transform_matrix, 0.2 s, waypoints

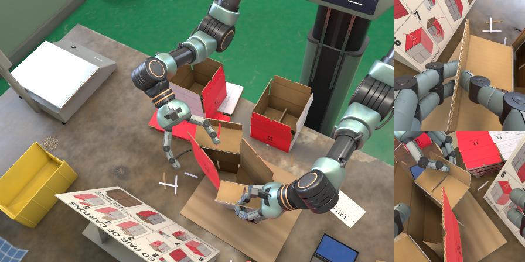R 631 -126 310, 32 75 -58, 88 -46 -10, 104, tips 0 -61 146, 12 60 147, -12 60 147. L 672 37 222, 26 -65 -72, -91 -42 5, 0, tips 0 7 144, 12 -6 146, -12 -6 146. Base. Camera 943 203 1151, -37 -36 -85, -55 83 -12
right matrix: 0.345 0.881 0.324 0.631 0.479 -0.462 0.746 -0.126 0.807 -0.103 -0.581 0.310; gripper: 0.104; thumb: 0.000 -0.061 0.146; index: 0.012 0.060 0.147; middle: -0.012 0.060 0.147
left matrix: 0.335 -0.905 0.261 0.672 -0.636 -0.421 -0.647 0.037 0.696 0.050 -0.717 0.222; gripper: 0.000; thumb: 0.000 0.007 0.144; index: 0.012 -0.006 0.146; middle: -0.012 -0.006 0.146
base: 0.000 0.000 0.000

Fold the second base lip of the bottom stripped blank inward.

right matrix: 0.336 0.888 0.316 0.632 0.485 -0.450 0.750 -0.125 0.808 -0.099 -0.581 0.310; thumb: 0.000 -0.062 0.146; middle: -0.012 0.060 0.146
left matrix: 0.335 -0.905 0.262 0.673 -0.635 -0.422 -0.647 0.038 0.696 0.051 -0.716 0.221; thumb: 0.000 -0.020 0.128; index: 0.012 0.024 0.125; middle: -0.012 0.017 0.133
base: 0.000 -0.001 0.000
